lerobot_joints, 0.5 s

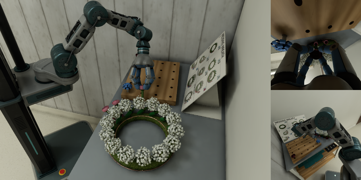R joints 62 -55 37 90 69 51 32, 430 -408 109, -37 -55 -75, 3 -81 58, 30, tips 0 -24 157, 25 0 157, 0 26 157, -26 0 157. Torso joints 584. Base. Camera -19 -1117 796, 38 66 -65, 86 -51 -2
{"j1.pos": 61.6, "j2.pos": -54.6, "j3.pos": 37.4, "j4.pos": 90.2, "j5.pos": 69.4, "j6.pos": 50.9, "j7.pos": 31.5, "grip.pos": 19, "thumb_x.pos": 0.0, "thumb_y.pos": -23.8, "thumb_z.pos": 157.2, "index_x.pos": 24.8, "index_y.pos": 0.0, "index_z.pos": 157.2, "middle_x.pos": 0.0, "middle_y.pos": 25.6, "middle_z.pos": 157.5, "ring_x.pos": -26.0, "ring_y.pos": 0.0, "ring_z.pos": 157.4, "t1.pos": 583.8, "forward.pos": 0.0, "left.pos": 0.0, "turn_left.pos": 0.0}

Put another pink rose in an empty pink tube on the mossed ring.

{"j1.pos": 61.4, "j2.pos": -54.0, "j3.pos": 38.5, "j4.pos": 90.0, "j5.pos": 69.2, "j6.pos": 50.5, "j7.pos": 31.1, "grip.pos": 10, "thumb_x.pos": 0.0, "thumb_y.pos": -8.6, "thumb_z.pos": 150.5, "index_x.pos": 4.1, "index_y.pos": 0.0, "index_z.pos": 147.0, "middle_x.pos": 0.0, "middle_y.pos": 2.1, "middle_z.pos": 146.0, "ring_x.pos": -3.2, "ring_y.pos": 0.0, "ring_z.pos": 146.1, "t1.pos": 583.7, "forward.pos": 0.0, "left.pos": 0.0, "turn_left.pos": 0.0}
